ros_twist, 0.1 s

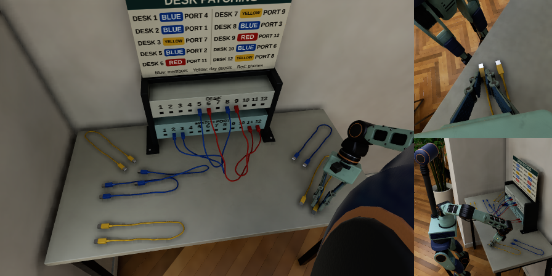R 378 -147 24, -42 30 -86, 58 81 0, 13. Base. Camera -2 252 820, 64 -1 -77, 1 -100 2

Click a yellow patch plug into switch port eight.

twist: {linear: {x: 0.000, y: 0.000, z: 0.000}, angular: {x: 0.01, y: 0.02, z: 0.00}}
gripper: {position: 0.006}
cmd_vel: {linear: {x: 0.000, y: 0.000}, angular: {z: 0.00}}
